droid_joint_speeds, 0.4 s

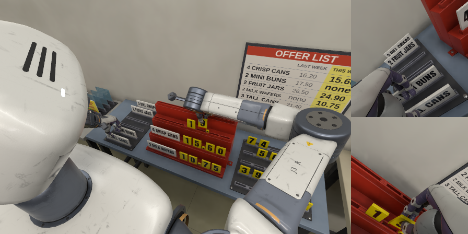R joints 92 24 -98 104 -131 78 -93, 579 -22 1022, 5 0 -100, 100 -1 5, 2, tips 15 36 124, 24 53 126, 6 54 125, -10 41 59, -22 40 53. L joints 75 89 -107 117 36 -33 58, 452 415 886, 4 0 -100, -100 1 -4, 26, tips 15 -26 124, 24 -67 126, 7 -67 125, -10 -40 66, -22 -39 59. Torso joints 744. Base. Camera 25 -206 1571, 64 37 -67, 44 -90 -8

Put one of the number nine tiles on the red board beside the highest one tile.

[-0.03, -0.05, -0.02, -0.03, -0.04, 0.00, 0.03, 1.00, 0.000, 0.000, 0.000, 0.000, 0.000, 0.000, 0.000, 0.000, 0.000, 0.000, 0.000, 0.000, 0.000, 0.000, 0.000, 0.00, 0.00, 0.00, -0.01, 0.00, 0.01, -0.01, 0.73, 0.000, 0.000, 0.000, 0.000, 0.000, 0.000, 0.000, 0.000, 0.000, 0.000, 0.000, 0.000, 0.000, 0.000, 0.000, 0.000, 0.000, 0.000, 0.000]
